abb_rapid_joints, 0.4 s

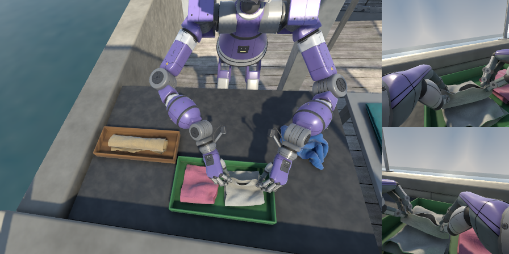R joints 86 34 -71 84 33 -30 72, 666 -35 863, 23 54 -81, 96 0 27, 0, tips 14 40 125, 20 50 125, 5 52 126, -13 47 122. L joints 74 33 -50 86 38 -39 50, 665 82 863, 23 -48 -84, -96 0 -27, 0, tips 15 -46 122, 20 -58 126, 4 -56 125, -13 -51 122. Torso joints 396. Base. Camera 909 -66 1647, -51 -16 -85, -14 98 -11
T_ROB_R: MoveAbsJ [85.8,33.9,-71.0,84.3,32.6,-30.2,72.3], vmax, fine, tool0;
T_ROB_R: g_MoveTo 0.0;
T_ROB_R: Set_thumb [14.4,40.0,124.9];
T_ROB_R: Set_index [20.4,49.8,125.5];
T_ROB_R: Set_middle [5.1,51.7,126.0];
T_ROB_R: Set_ring [-12.8,46.9,121.9];
T_ROB_L: MoveAbsJ [73.8,33.3,-50.0,86.2,38.2,-39.0,49.7], vmax, fine, tool0;
T_ROB_L: g_MoveTo 0.0;
T_ROB_L: Set_thumb [15.1,-45.8,121.6];
T_ROB_L: Set_index [20.2,-57.7,125.9];
T_ROB_L: Set_middle [4.0,-55.9,124.9];
T_ROB_L: Set_ring [-12.7,-50.5,121.6];
Set_torso [395.8];
Set_base [0.0,0.0,0.0];

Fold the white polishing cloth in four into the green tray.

T_ROB_R: MoveAbsJ [81.6,34.8,-68.0,87.5,25.5,-29.9,74.9], vmax, fine, tool0;
T_ROB_R: Set_thumb [19.0,71.5,109.9];
T_ROB_R: Set_index [18.7,32.0,116.6];
T_ROB_R: Set_middle [5.1,41.6,120.7];
T_ROB_R: Set_ring [-12.9,47.5,122.0];
T_ROB_L: MoveAbsJ [70.1,33.9,-48.5,89.3,32.9,-36.9,51.8], vmax, fine, tool0;
T_ROB_L: Set_thumb [18.2,-64.1,112.6];
T_ROB_L: Set_index [20.0,-40.5,118.5];
T_ROB_L: Set_middle [4.7,-49.2,121.5];
